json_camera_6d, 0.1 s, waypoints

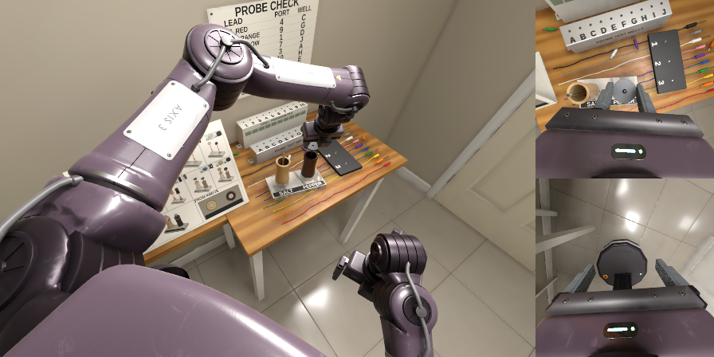R 221 266 547, 0 65 76, 84 41 -36, 110. L 150 -115 751, -7 24 97, 99 -13 10, 40. Base. Head 33 49. Camera 679, 0 -65 -76
{"right": {"position": [0.221, 0.266, 0.547], "rotation": [0.547, -0.635, 0.546, 0.837, 0.413, -0.358], "gripper": 0.110}, "left": {"position": [0.150, -0.115, 0.751], "rotation": [-0.148, -0.962, 0.230, 0.986, -0.128, 0.103], "gripper": 0.040}, "base": [0.000, 0.000, 0.000], "head": [0.579, 0.858]}

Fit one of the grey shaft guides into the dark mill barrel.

{"right": {"position": [0.221, 0.266, 0.547], "rotation": [0.547, -0.635, 0.545, 0.837, 0.414, -0.358], "gripper": 0.110}, "left": {"position": [0.150, -0.095, 0.776], "rotation": [-0.156, -0.961, 0.228, 0.985, -0.134, 0.108], "gripper": 0.036}, "base": [0.000, 0.000, -0.001], "head": [0.571, 0.861]}
